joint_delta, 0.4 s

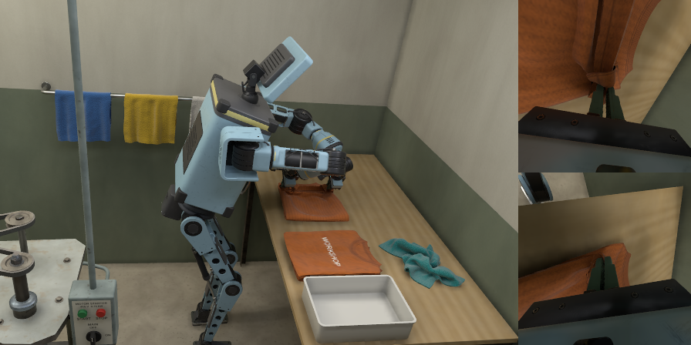R joints 109 7 -120 114 -125 31 -55, 307 116 860, -2 57 -82, 0 82 57, 3. L joints 101 3 -107 65 73 -101 65, 531 109 858, 1 56 -83, 0 83 56, 7. Torso joints 459. Base. Camera -235 -1809 1981, 19 86 -47, 98 -15 11

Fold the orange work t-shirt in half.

R498499501498498500500500 L499499498498497499501499 B500500500
